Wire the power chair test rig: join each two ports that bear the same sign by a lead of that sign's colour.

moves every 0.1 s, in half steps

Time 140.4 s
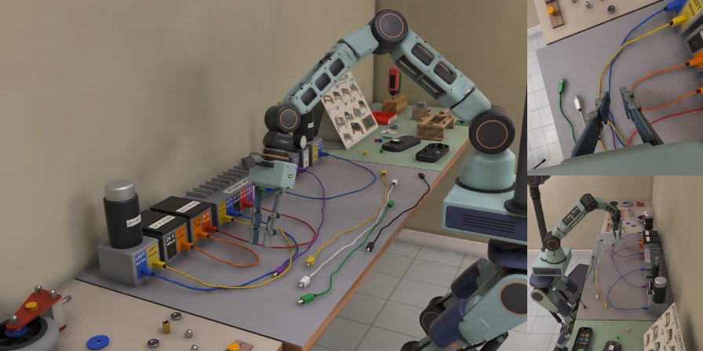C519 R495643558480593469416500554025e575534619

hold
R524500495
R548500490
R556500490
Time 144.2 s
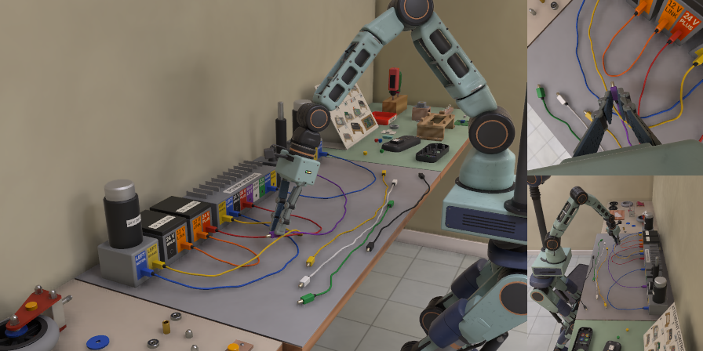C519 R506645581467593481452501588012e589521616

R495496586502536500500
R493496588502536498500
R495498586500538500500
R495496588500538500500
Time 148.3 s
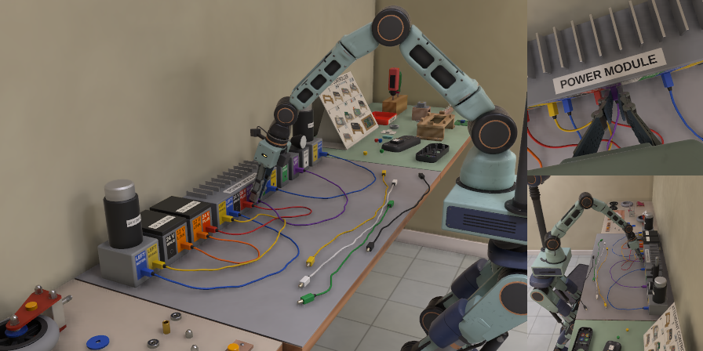C519 R491652650467593518549500587012e578530618

hold
hold
R494502504
R500500500500500502500
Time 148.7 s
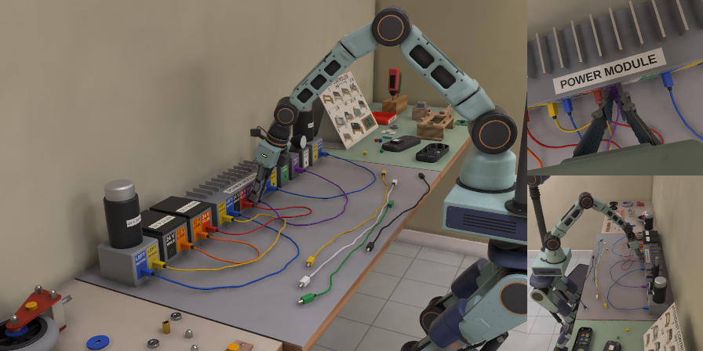C519 R491652650467593518549500587012e578530618

R502500500500500500500
hold
hold
R500500500500500500513
hold
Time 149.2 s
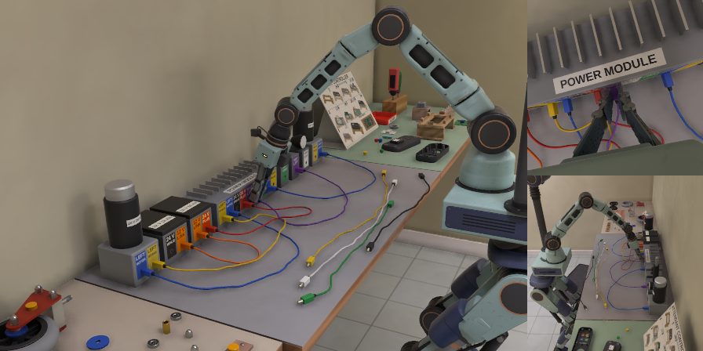C519 R491652650467593518549500587013e579530618

hold
R500496500
R510474498500506500500
R524452499500516500500
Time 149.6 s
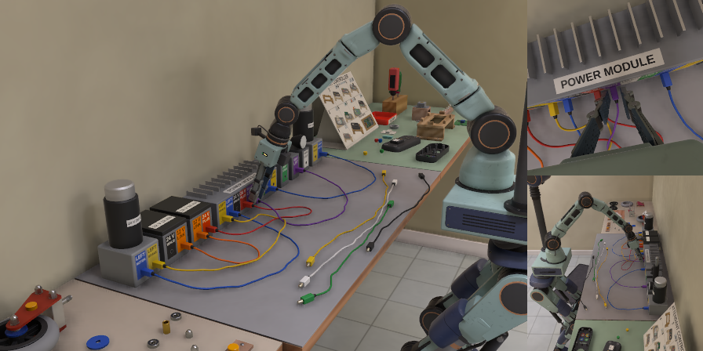C519 R492650650468593519551500586025e580528617

R549448516500524500500
R571462537500530498500
R584480551500530498500
R586494555500528500500
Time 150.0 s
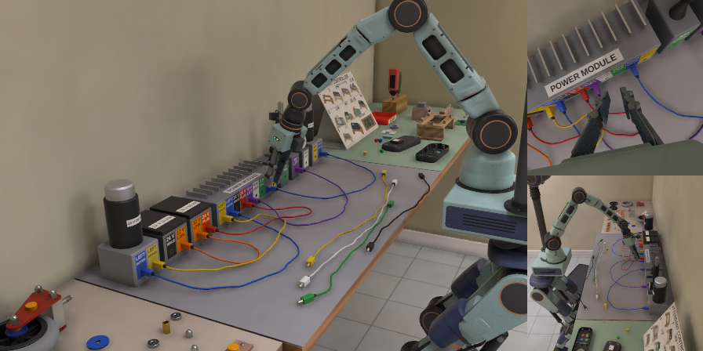C519 R506641657472593525567500574025e589521613

R586502559500528500500
R586502561500526498500
R584502559500526498500
R586502561500528498500
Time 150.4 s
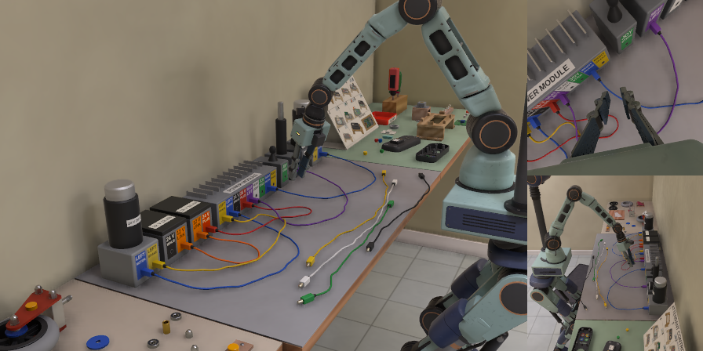C519 R525641670478593530581500559025e595516614

R586504559500526498500
R586504561500526500500
R586502561500526500500
R584502561502526498500
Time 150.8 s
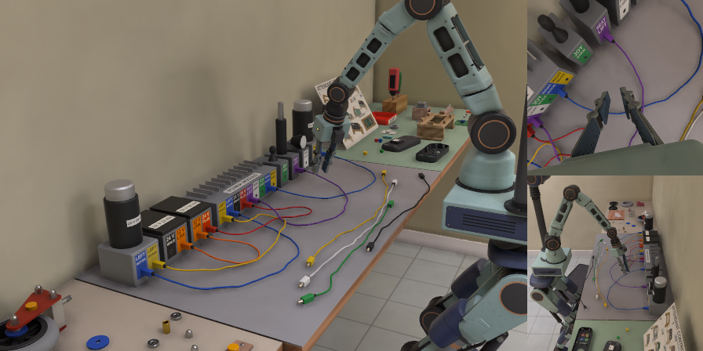C519 R544642683484593533591501542025e600514617

R586502559502528498500
R586504559500528498500
R584502561500526500500
R584502561500526500500
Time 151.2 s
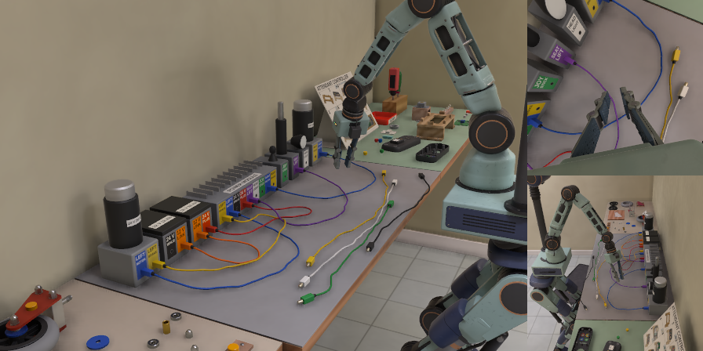C519 R562642696491593536597500523025e603513621

R584502559500526498500
R586502559500526498500
R586502561502526500500
R586502561502526500500
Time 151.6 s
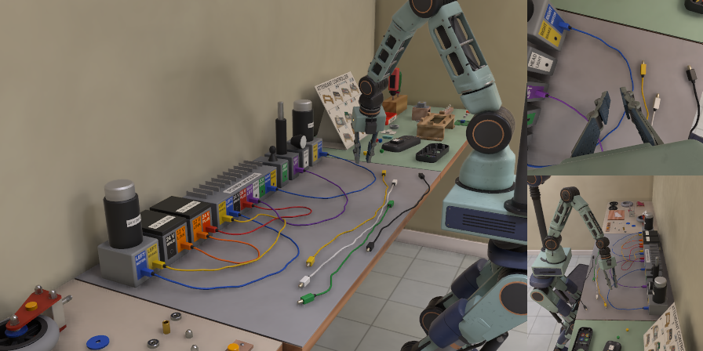C519 R581643709499593537600500503025e606514627

R582502559500526500500
R578502555500524498500
R564502546500520498500
R547502532500516500500
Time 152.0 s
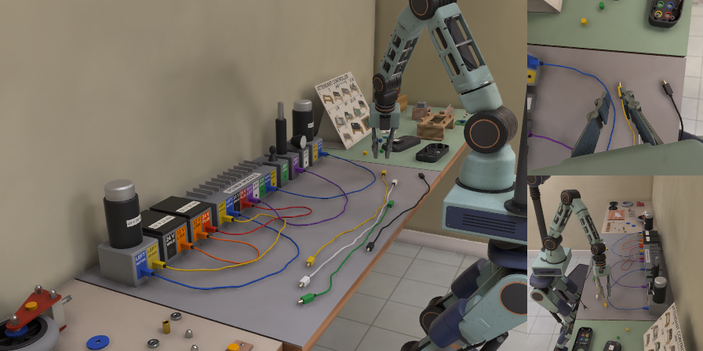C519 R598643721506593536599500485025e607516634

R525500517
R508500506
R500500500502500498500
hold
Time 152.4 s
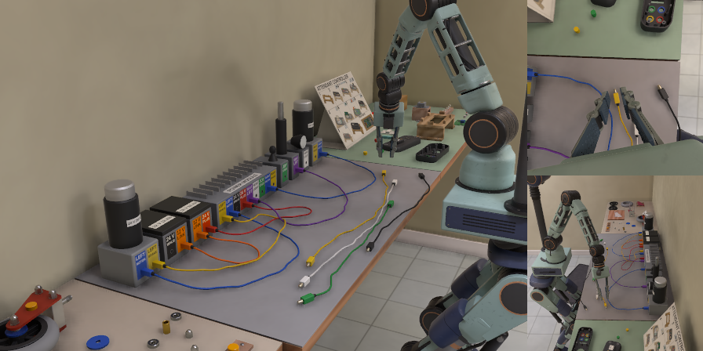C519 R601643723507593537598500482025e608516636

hold
R496522492500504500500
R491546486500506500500
R491558486500506500500
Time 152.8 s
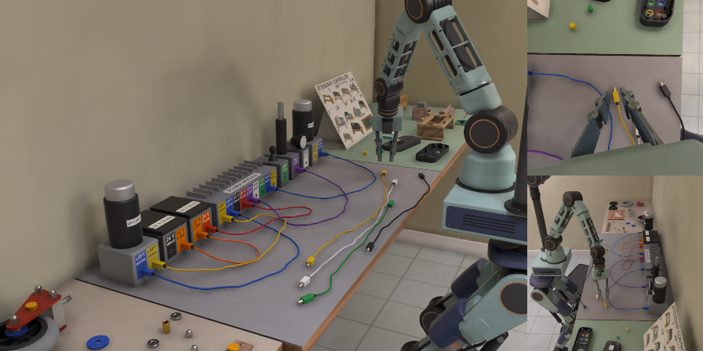C519 R600648721508593537598500479025e604518637

R494556490
R496546494500502500500
R498532496
R498514498
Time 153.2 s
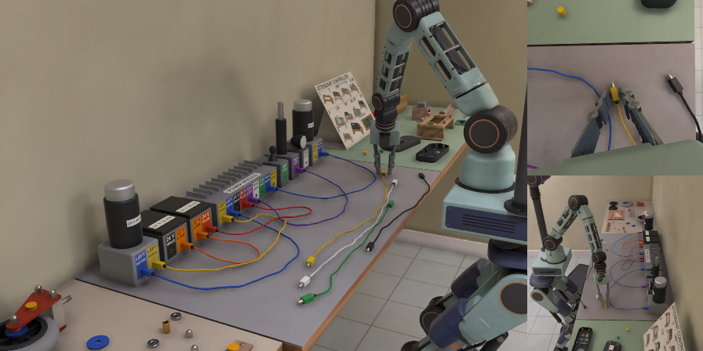C519 R599658720509593537597500477025e599523641

hold
R500500500
hold
R500500500500500500475
hold
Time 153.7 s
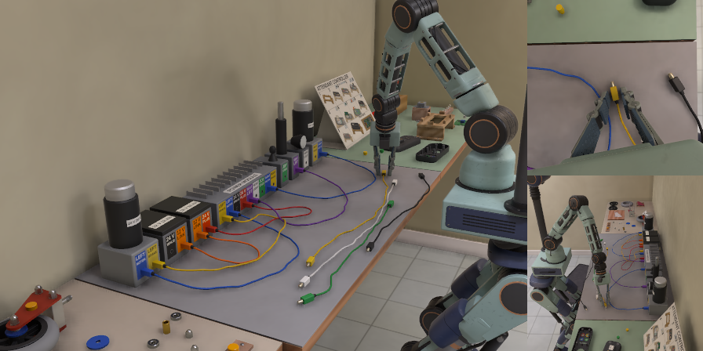C519 R599659720509593537597500477023e598524641

hold
hold
hold
hold
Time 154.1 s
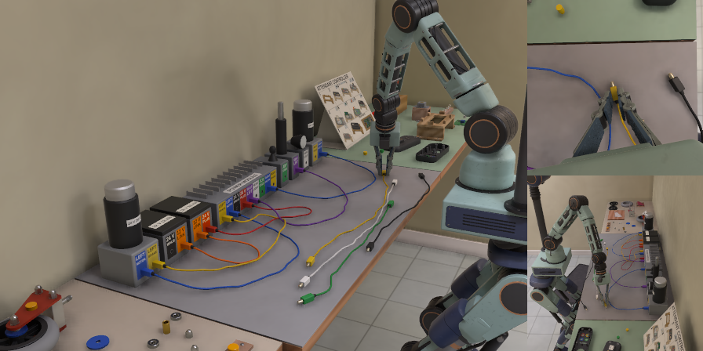C519 R599659720509593537597500477013e598524641

hold
hold
hold
hold
R498472502500490500500
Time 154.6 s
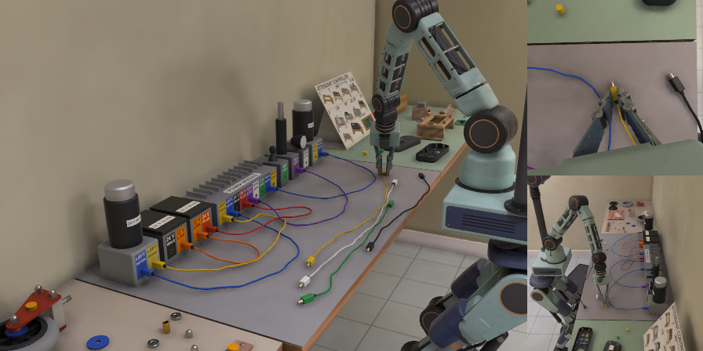C519 R599658720509593537598499478012e598524641

R496448504500478500500
R488444508500470500500
R475454519500464500500
R463468525500462500500
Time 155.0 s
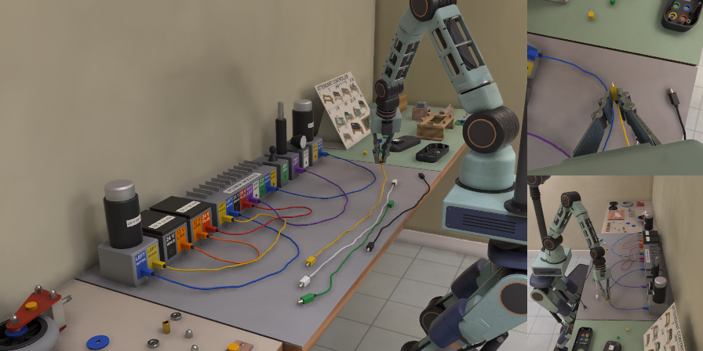C519 R595647723500593538600499502012e609517639

R457480532500462500500
R455490532500462500500
R451494534500462502500
R451496534500462502500
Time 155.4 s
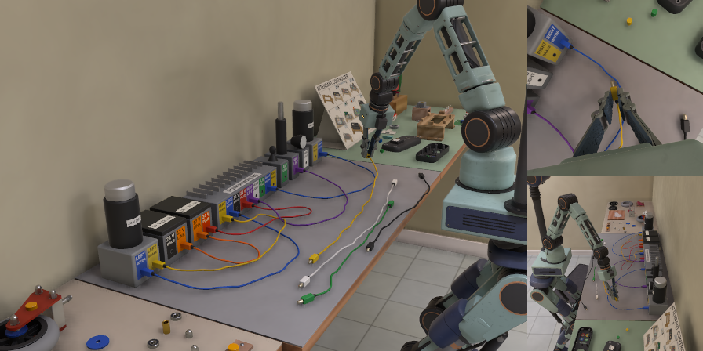C519 R585645730489593536595500530012e615518645

R451496536500462500500
R451498534500462500500
R451496534500460502500e532524549
R451496536500462502500e532526549
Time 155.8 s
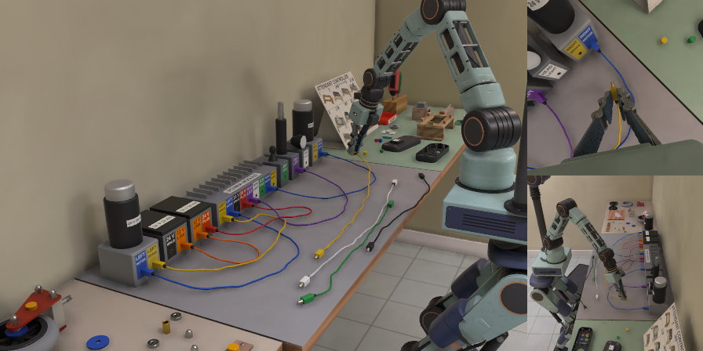C519 R574644737479593530582500557012e620522655

R451496536500462502500
R449500534502462502500
R449506536502462500500
R449518536500464500500
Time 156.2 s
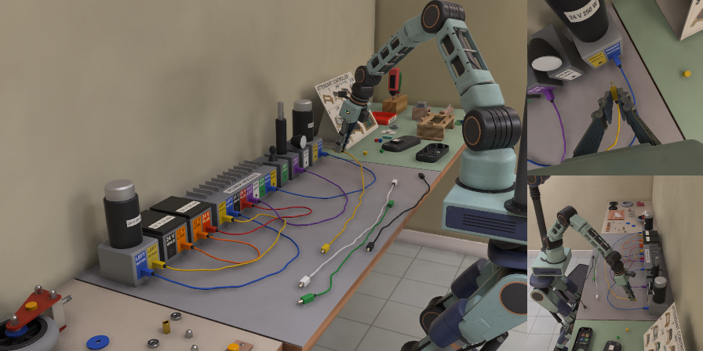C519 R563645745472593523563500578012e624530666

R447528534500466502500
R459536528502474502500
R473534517502486500500
R484522509502494500500
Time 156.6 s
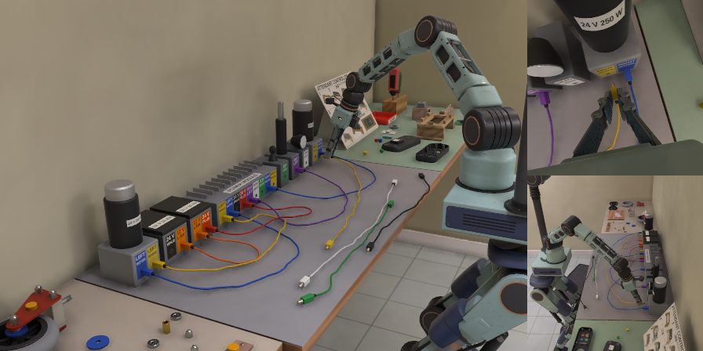C519 R555652750468593518549500587012e622542675

R494508502
hold
hold
R488500504
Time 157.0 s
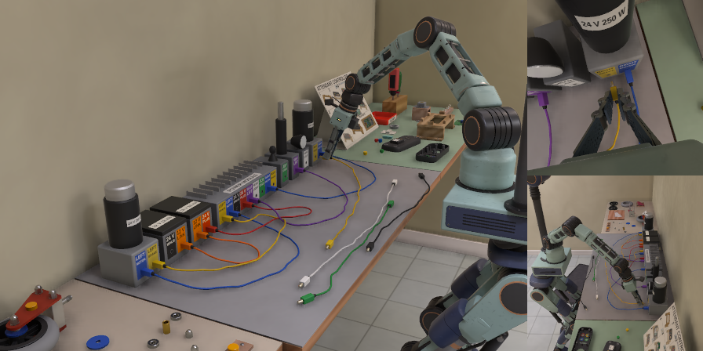C519 R555652750468593519549499587012e622543676

R478500507500500502500
R476502507
R482502507
R488500506
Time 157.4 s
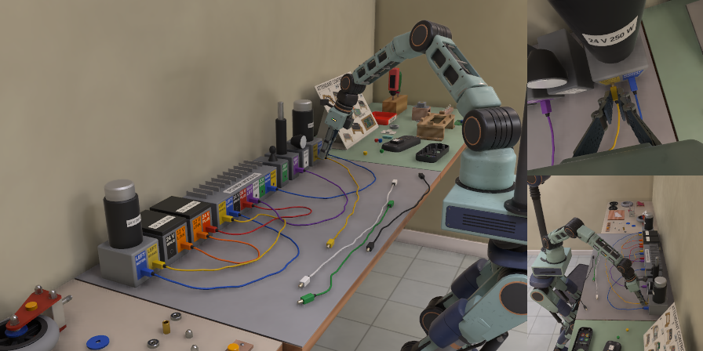C519 R550653752467593518549500587012e619545677

R492500506
R490498506
R490496504
R494498504
